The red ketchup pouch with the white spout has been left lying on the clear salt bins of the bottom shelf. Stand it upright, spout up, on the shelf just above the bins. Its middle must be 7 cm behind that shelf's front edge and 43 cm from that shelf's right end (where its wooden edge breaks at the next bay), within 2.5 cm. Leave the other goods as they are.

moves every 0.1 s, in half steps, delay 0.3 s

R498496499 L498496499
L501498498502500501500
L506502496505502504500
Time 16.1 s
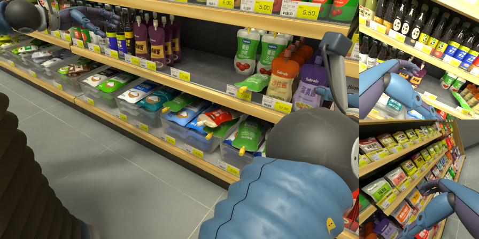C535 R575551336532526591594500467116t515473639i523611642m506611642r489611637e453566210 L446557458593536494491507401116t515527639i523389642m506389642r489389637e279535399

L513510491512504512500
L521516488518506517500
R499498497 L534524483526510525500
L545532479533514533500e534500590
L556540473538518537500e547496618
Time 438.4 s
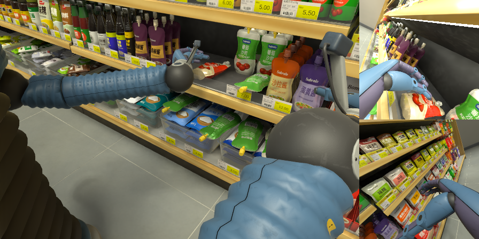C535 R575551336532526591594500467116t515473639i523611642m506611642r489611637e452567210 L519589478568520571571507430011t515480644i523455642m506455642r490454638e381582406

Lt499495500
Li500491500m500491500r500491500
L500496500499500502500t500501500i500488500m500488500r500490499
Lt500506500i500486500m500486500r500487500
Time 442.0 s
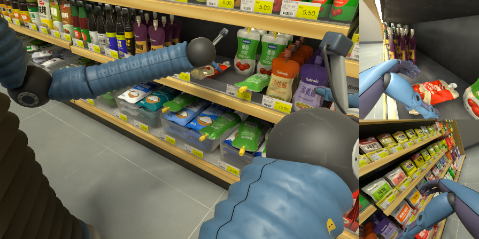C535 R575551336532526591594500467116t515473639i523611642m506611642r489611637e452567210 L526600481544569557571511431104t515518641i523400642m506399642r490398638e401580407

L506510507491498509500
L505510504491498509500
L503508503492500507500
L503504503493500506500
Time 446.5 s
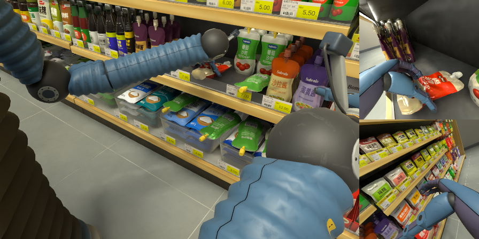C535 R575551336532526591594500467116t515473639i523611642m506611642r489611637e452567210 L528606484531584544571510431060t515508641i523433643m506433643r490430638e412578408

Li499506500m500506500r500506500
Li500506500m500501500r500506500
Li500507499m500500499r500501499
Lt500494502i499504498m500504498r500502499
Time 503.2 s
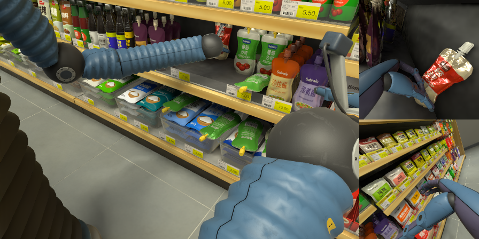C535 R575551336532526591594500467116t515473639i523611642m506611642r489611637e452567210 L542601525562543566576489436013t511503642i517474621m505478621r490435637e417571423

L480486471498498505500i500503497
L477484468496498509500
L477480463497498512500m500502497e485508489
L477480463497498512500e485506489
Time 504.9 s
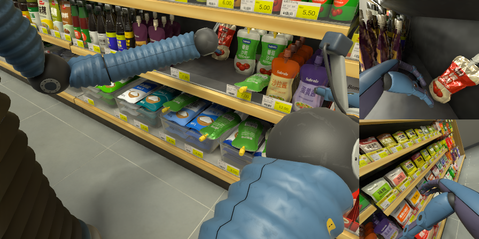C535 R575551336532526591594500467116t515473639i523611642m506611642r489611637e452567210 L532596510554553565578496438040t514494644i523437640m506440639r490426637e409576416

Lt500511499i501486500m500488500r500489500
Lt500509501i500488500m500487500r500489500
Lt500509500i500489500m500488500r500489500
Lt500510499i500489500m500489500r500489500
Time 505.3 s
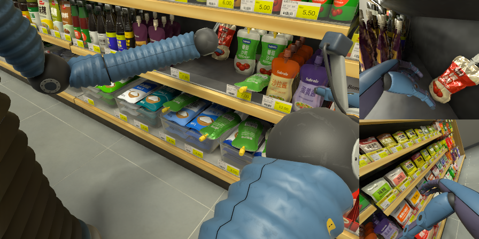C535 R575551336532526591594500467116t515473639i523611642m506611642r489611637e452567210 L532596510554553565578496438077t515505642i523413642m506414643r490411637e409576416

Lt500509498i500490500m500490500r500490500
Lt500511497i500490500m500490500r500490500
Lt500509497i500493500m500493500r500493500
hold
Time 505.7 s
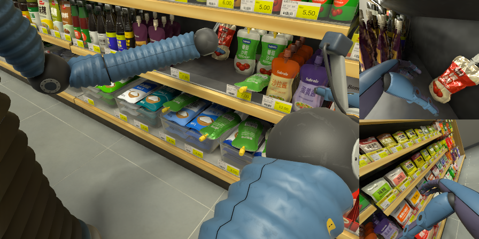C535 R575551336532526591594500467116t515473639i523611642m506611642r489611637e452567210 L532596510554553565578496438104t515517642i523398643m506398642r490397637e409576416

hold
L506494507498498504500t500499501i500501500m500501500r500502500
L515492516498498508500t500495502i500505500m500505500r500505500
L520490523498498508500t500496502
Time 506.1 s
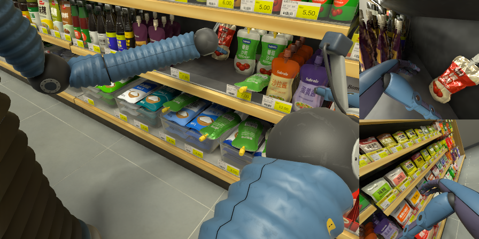C535 R575551336532526591594500467116t515473639i523611642m506611642r489611637e452567210 L532596510554553565578496438116t515526639i523389643m506390642r490389638e409576416

L521490525498498510500t500497501i500504499r500503500
L523492526496498509500t500495502i499500500m500499500
L524492524497498507500t500499500i500501500m500501500r500501500
L522492523497500507500
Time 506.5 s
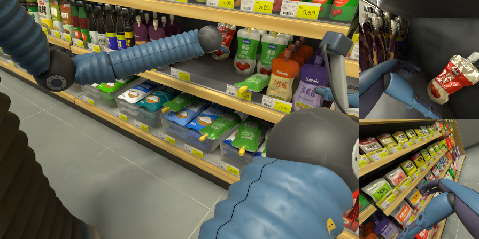C535 R575551336532526591594500467116t515473639i523611642m506611642r489611637e452567210 L535596514550556565579499439114t515523640i523394643m506394642r490393637e416573419

L519494522498500508500i500501500
L519494522t500501500
L518496519498498504500
L518496519
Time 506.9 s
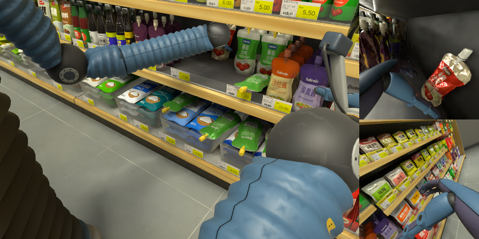C535 R575551336532526591594500467116t515473639i523611642m506611642r489611637e452567210 L540596520546561564580504440111t515522640i523395642m506395642r490394637e423569422

L516500518498498504500e527480517
L514500517e527480517
L514498517499500502500
L515496516499500502500
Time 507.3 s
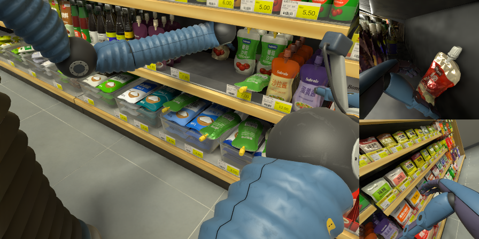C535 R575551336532526591594500467116t515473639i523611642m506611642r489611637e452567210 L544596524544563564580505441112t515522641i523395642m506395642r490394637e429566425

L511498514499498502500
L506498507
hold
hold
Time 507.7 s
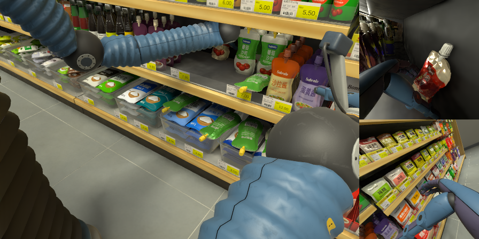C535 R575551336532526591594500467116t515473639i523611642m506611642r489611637e452567210 L547597528542564564581506441112t515522641i523395642m506395642r490394637e434562427

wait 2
Lt500497501i500503500m500503500r500503500
L500494500501498498500t500495501i500505500m500504500r500505500
Lm500504500r500505500
L498494499501498498500t500497500i500505500m500505500r500505500
L498496499501498498500t500497500i500505500m500505500r500505500
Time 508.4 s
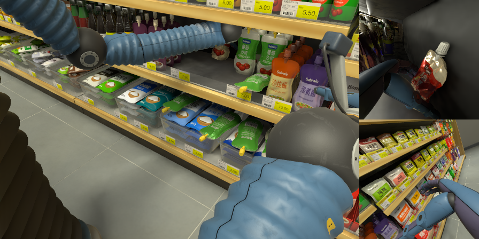C535 R575551336532526591594500467116t515473639i523611642m506611642r489611637e452567210 L547597529542564564581506442108t515520641i523397642m506397642r490396637e435562427

L498496499501498498500i500505500m500505500r500505500
L498494499501498498500t500498500i500505500m500505500r500505500
Lt500498500i500505500m500505500r500505500
Lt500498502i500505500m500505500r500505500
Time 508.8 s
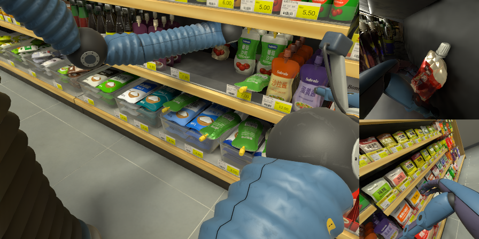C535 R575551336532526591594500467116t515473639i523611642m506611642r489611637e452567210 L547597529542563565582505443097t515515642i523404642m506403642r490403637e435562427

Lt500498502i500505500m500505500r500505500
Li500505500m500505500r500505500
Lt500494498i500505500m500505500r500505500
Lt500494498i500505500m500505500r500505500
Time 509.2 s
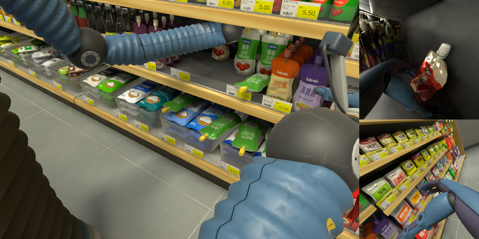C535 R575551336532526591594500467116t515473639i523611642m506611642r489611637e452567210 L547597529541563566583504444089t515513643i523410642m506409642r490409637e435562427

Lt500494498i500505500m500505500r500505500
Li500505500m500505500r500505500
Lt500495501i500505500m500505500r500505500
Lt499495501i500505500m500506499r500505500
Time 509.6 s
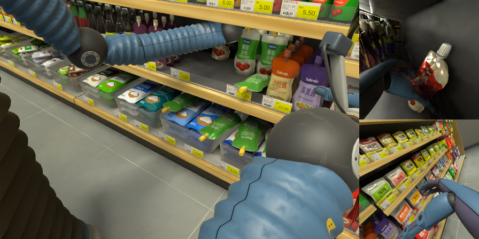C535 R575551336532526591594500467116t515473639i523611642m506611642r489611637e452567210 L547597529541563566583504444078t515509641i523417642m506415643r490414637e435562427

Lt499495501i500505500m500506499r500505500
Lt499495501i500505500m500506500r500505500
Lt499500500i500505500m500505500r500505500
Li500505500m500506500r500505500
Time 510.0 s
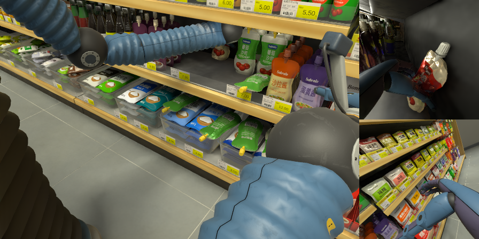C535 R575551336532526591594500467116t515473639i523611642m506611642r489611637e452567210 L547597529541563566583504444068t515505642i523422642m506421642r490417638e435562427

Li500506500m500506499r500506499
Lt500499500i500506499m500506499
Lt501500500i500506499m500506499r499506499
Li500506499m500506499
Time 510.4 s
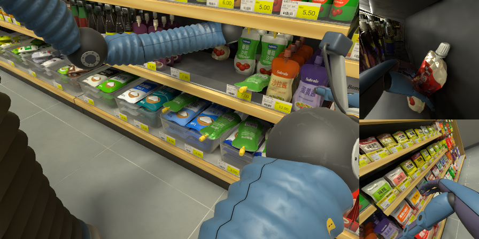C535 R575551336532526591594500467116t515473639i523611642m506611642r489611637e452567210 L547597529541563566583505444065t515506642i523427643m506425643r490420638e435562427

Lt500499500i500505500m500506499r500505500
Lt499499500i500505500m500506499r500505500
Li500506500m500506500r500505500
Li500506499r500506499
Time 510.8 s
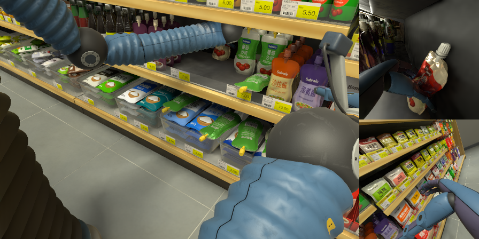C535 R575551336532526591594500467116t515473639i523611642m506611642r489611637e452567210 L547597529541563566583505444063t516508641i523432642m506429643r489424638e435562427

Li500507499m500506499r500506499
Li500507499m500507499r500506499
Lm500507499r500506500
Li500507499m500507499r500506500
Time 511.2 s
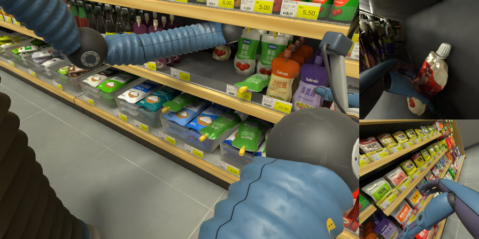C535 R575551336532526591594500467116t515473639i523611642m506611642r489611637e452567210 L547597529541563566583505444060t515509641i523435643m506432643r490428638e435562427

Li499507499m500507499r500506499
Li499507499m500507499r500507499
Lt500498501i499502499m500507499r500507499
Lm500508499
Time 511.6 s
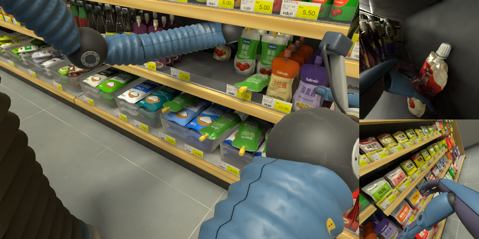C535 R575551336532526591594500467116t515473639i523611642m506611642r489611637e452567210 L547597529541563566583505444056t515509641i524439643m506437643r490432638e435562427

Lm500508499r500507499
Li500503499m500503498r500507499
Lt500493502i500506498m500503497r500510499
Lt500488503i499508497m500504497
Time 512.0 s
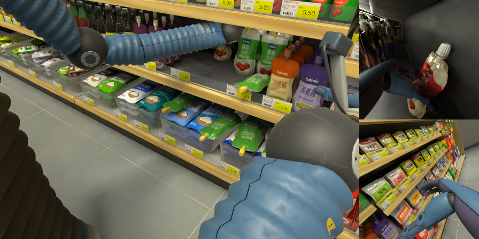C535 R575551336532526591594500467116t515473639i523611642m506611642r489611637e452567210 L547597529541563566583505444056t515511641i523439643m506441644r490436638e435562427

Lt500487503i499508497r500504498
Lm500505498r500504498
hold
Lr500503499
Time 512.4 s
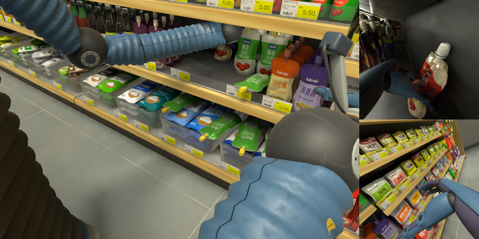C535 R575551336532526591594500467116t515473639i523611642m506611642r489611637e452567210 L547597529541563566583505444051t516508642i523442642m506442643r489441639e435562427

Lt499492502
hold
hold
hold
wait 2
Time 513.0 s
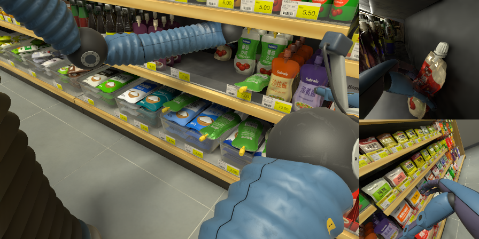C535 R575551336532526591594500467116t515473639i523611642m506611642r489611637e452567210 L547597529541563566583505444047t516505643i523443642m506443643r489439638e435562427

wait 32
L499496497501500498500
L497496497503500497500
L497496497506500496500
L498496495507502494500
L496494494507502494500
L496494494507502494500
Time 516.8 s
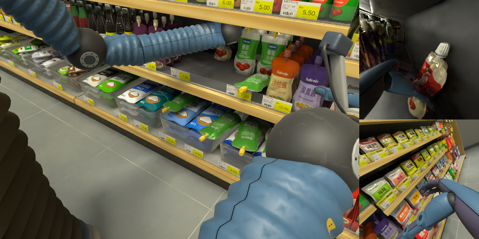C535 R575551336532526591594500467116t515473639i523611642m506611642r489611637e452567210 L547597529542561567583505444047t516505643i523443642m506443643r489439638e434563426

L496496494507500494500
L495496496508500493500
L495496496507502494500
L496496494507502494500
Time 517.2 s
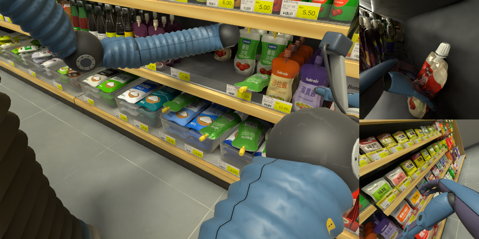C535 R575551336532526591594500467116t515473639i523611642m506611642r489611637e452567210 L547597528545556570582505443047t516505643i523443642m506443643r489439638e431564426

L496494494507502494500
L496494494507500494500
L495496496507500494500
L496496494507502494500
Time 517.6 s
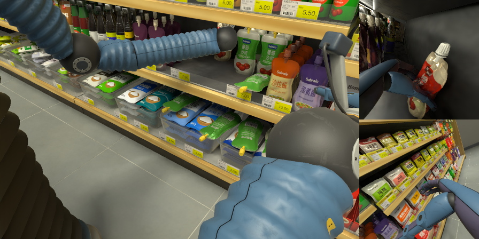C535 R575551336532526591594500467116t515473639i523611642m506611642r489611637e452567210 L546597527548550572582504442047t516505643i523443642m506443643r489439638e429566425

L496496494505502494500
L498494495504500495500
L499494497503500497500
hold
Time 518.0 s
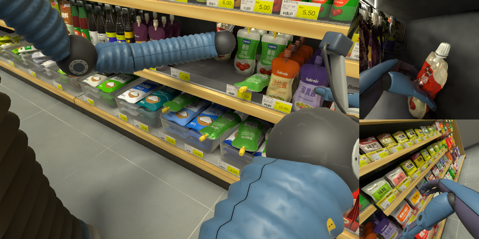C535 R575551336532526591594500467116t515473639i523611642m506611642r489611637e452567210 L545596526550545574581504442047t516505643i523443642m506443643r489439638e427567425

hold
hold
hold
hold
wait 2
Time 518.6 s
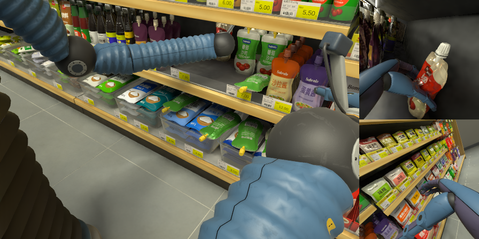C535 R575551336532526591594500467116t515473639i523611642m506611642r489611637e452567210 L545596526551544574581504442047t516505643i523443642m506443642r489439638e426567425

hold
hold
hold
hold
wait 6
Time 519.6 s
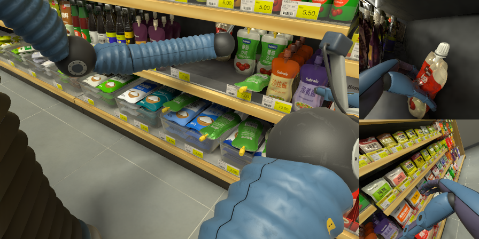C535 R575551336532526591594500467116t515473639i523611642m506611642r489611637e452567210 L545596526551544574581504442047t516505643i523443642m506443642r489439638e426567425

hold
hold
hold
hold
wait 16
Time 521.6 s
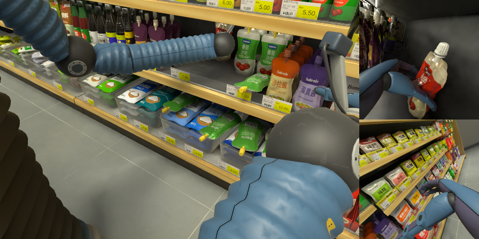C535 R575551336532526591594500467116t515473639i523611642m506611642r489611637e452567210 L545596526551544574581504442047t516505643i523443642m506443642r489439638e426567425

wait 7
Lt499502501i500497500m500497500r501498499
Li499497500
Lt499502501i499497500m499497500r501498499
Lt499502500i499497499m499497499r500497500
Lm500497499r500497500
Lt499501500i500497499m500497499r500497500
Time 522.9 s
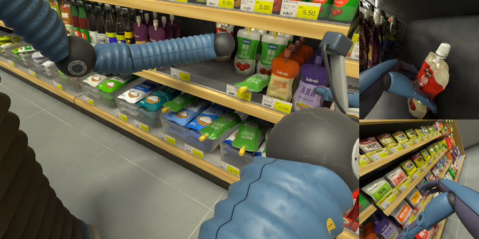C535 R575551336532526591594500467116t515473639i523611642m506611642r489611637e452567210 L545596526551544574581504442056t515510643i523439642m506439643r490436638e426567425

Lt499501500i500497500m500497499r500497500
Lt499501500i500496500m500497499r500497500
Lt499501500i500496500m500497499r500496500
Lt499501500i500496500m500497500r500496500
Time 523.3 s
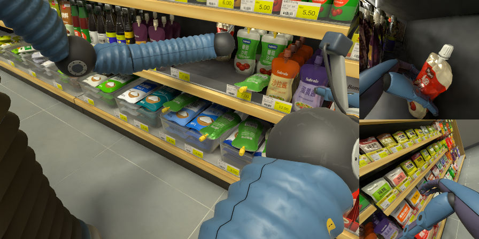C535 R575551336532526591594500467116t515473639i523611642m506611642r489611637e452567210 L545596526551544574581504442065t515514642i522434642m506433642r490431638e426567425

Lt499502500i500496500m500496500r500496500
Li501496500m500496500r500496500
Li501497500r500496500
Lt500502500r500496500
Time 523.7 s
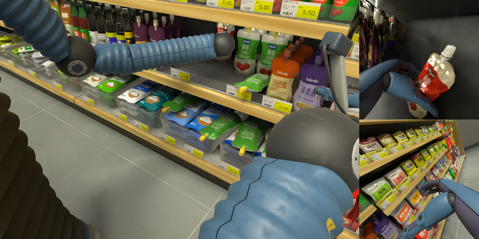C535 R575551336532526591594500467116t515473639i523611642m506611642r489611637e452567210 L545596526551544574581504442072t514515642i522429642m506428642r490426638e426567425

Li500499500r500496500
Lr500496500
Lt500502499r500496500
Lt499503499
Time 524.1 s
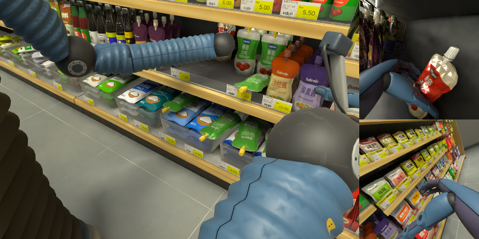C535 R575551336532526591594500467116t515473639i523611642m506611642r489611637e452567210 L545596526551544574581504442077t513517642i523425642m506425642r490421638e426567425

Lt500502499
hold
Lt500501499
Lt500501500
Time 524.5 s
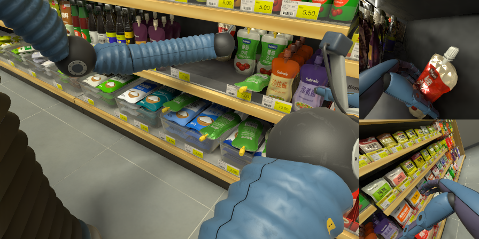C535 R575551336532526591594500467116t515473639i523611642m506611642r489611637e452567210 L545596526551544574581504442081t513520641i523425642m506425642r490417638e426567425

Lt500501500
Lt500501500
hold
hold
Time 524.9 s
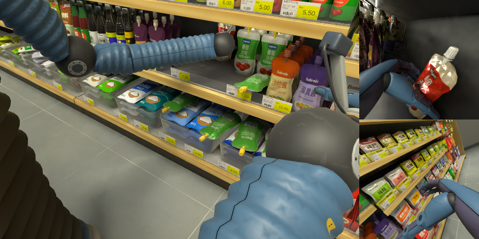C535 R575551336532526591594500467116t515473639i523611642m506611642r489611637e452567210 L545596526551544574581504442082t513521641i523425642m506425642r490417638e426567425

Lt500499500
hold
Lt499500500
Lt500501500
hold
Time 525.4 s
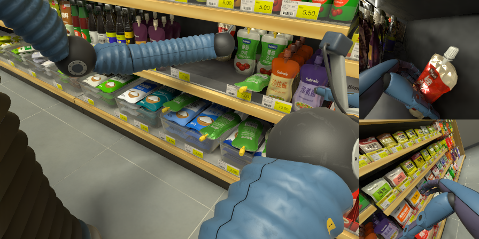C535 R575551336532526591594500467116t515473639i523611642m506611642r489611637e452567210 L545596526551544574581504442082t513522640i523425642m506425642r490417638e426567425

Lt501500500
Lt500499500
hold
Lt499501499
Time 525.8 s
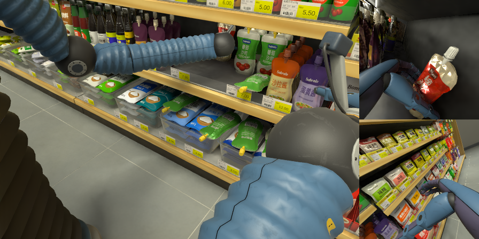C535 R575551336532526591594500467116t515473639i523611642m506611642r489611637e452567210 L545596526551544574581504442083t513523640i523425642m506425642r490417638e426567425

Lt500501500
Lt500501500
Lt500501500
Lt500499500
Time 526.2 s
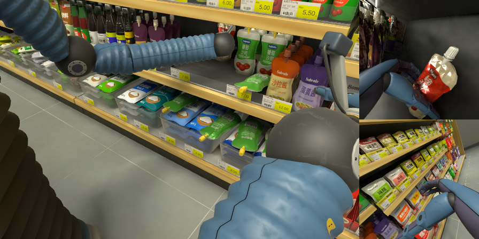C535 R575551336532526591594500467116t515473639i523611642m506611642r489611637e452567210 L545596526551544574581504442083t512523640i523425642m506425642r490417638e426567425

hold
Lt500499500
Lt500501500
hold
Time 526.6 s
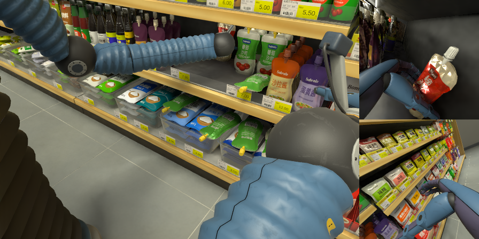C535 R575551336532526591594500467116t515473639i523611642m506611642r489611637e452567210 L545596526551544574581504442083t512522640i523425642m506425642r490417638e426567425

hold
Lt500499500
hold
Lt500499500
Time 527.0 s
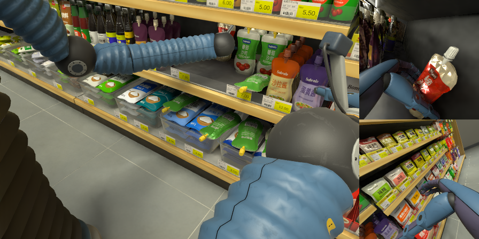C535 R575551336532526591594500467116t515473639i523611642m506611642r489611637e452567210 L545596526551544574581504442083t512523640i523425642m506425642r490417638e426567425

Lt500501500
hold
hold
Lt500499500
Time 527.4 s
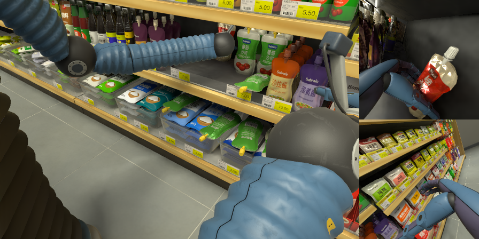C535 R575551336532526591594500467116t515473639i523611642m506611642r489611637e452567210 L545596526551544574581504442082t512522640i523425642m506425642r490417638e426567425

hold
hold
Lt500501500
hold
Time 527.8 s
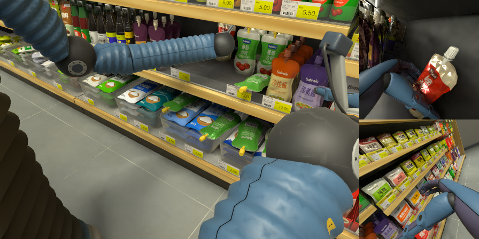C535 R575551336532526591594500467116t515473639i523611642m506611642r489611637e452567210 L545596526551544574581504442083t512522640i523425642m506425642r490417638e426567425

hold
Lt500499500
hold
Lt500499500
